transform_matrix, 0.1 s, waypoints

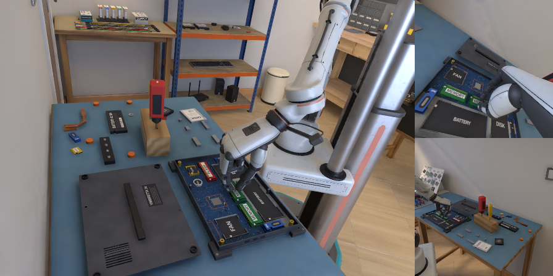R 287 401 836, 1 2 -100, 94 33 1, 0, tips 20 55 177, 23 81 178, 9 64 89, -14 61 80, -31 59 72. Base. Camera 360 1015 1345, 3 -85 -52, -99 -11 13
matrix: -0.330 0.944 0.007 0.287 0.944 0.330 0.017 0.401 0.014 0.012 -1.000 0.836; gripper: 0.000; thumb: 0.020 0.055 0.177; index: 0.023 0.081 0.178; middle: 0.009 0.064 0.089; ring: -0.014 0.061 0.080; little: -0.031 0.059 0.072
base: 0.000 0.000 0.000

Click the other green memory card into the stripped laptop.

matrix: -0.343 0.939 -0.003 0.286 0.939 0.343 0.000 0.397 0.001 -0.002 -1.000 0.811; thumb: 0.024 0.078 0.168; index: 0.026 0.061 0.170; middle: 0.009 0.063 0.090; ring: -0.015 0.061 0.080; little: -0.030 0.059 0.073
